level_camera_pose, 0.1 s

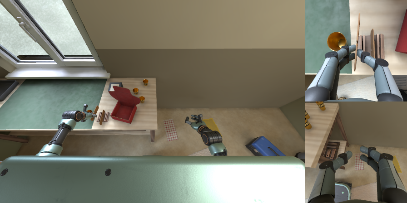R 281 697 297, -11 64 76, 99 0 15, 18, tips 0 -18 146, 12 17 146, -12 17 146. L -485 764 347, -7 90 44, 99 11 -8, 0, tips 0 9 145, 12 -7 147, -12 -7 147. Base. Head 0 57. Camera 847, 0 85 53, 100 0 0
R570674324489564576599500515018t500500500i500500500m500500500 L379691337493590544599511492000t500500500i500500500m500500500 B500500500 E500500

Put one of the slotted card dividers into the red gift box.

R570674324489564576599500515019t500499499 L379688337493590544599511492000t500491496i500508497m500508497
